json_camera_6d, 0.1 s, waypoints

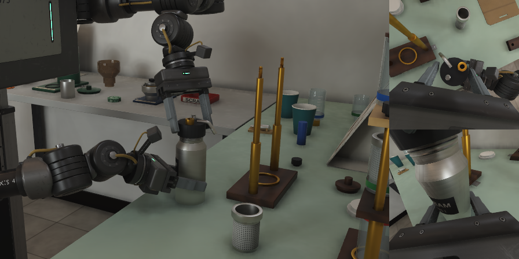R -4 111 1044, 85 23 48, 42 27 -87, 65. L -6 -10 1005, 20 97 -14, -88 12 -45, 69. Camera 454, 2 -96 -29
{"right": {"position": [-0.004, 0.111, 1.044], "rotation": [0.327, -0.936, -0.133, 0.418, 0.269, -0.868], "gripper": 0.065}, "left": {"position": [-0.006, -0.010, 1.005], "rotation": [0.424, -0.213, -0.880, -0.883, 0.117, -0.454], "gripper": 0.069}}

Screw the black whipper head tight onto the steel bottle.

{"right": {"position": [-0.004, 0.110, 1.044], "rotation": [0.336, -0.933, -0.130, 0.426, 0.274, -0.862], "gripper": 0.055}, "left": {"position": [-0.006, -0.012, 1.005], "rotation": [0.477, 0.247, -0.843, -0.879, 0.118, -0.462], "gripper": 0.069}}
